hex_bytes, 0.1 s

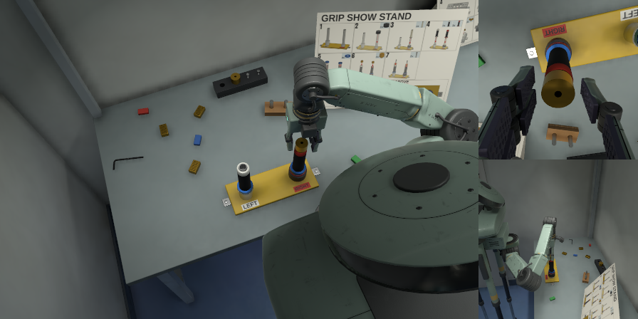R 105 887 523, 0 100 0, -99 0 -12, 47. Base. Camera 1893, -5 88 48, 100 6 0

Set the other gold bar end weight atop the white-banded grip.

80A80679A8008008009AB800800800
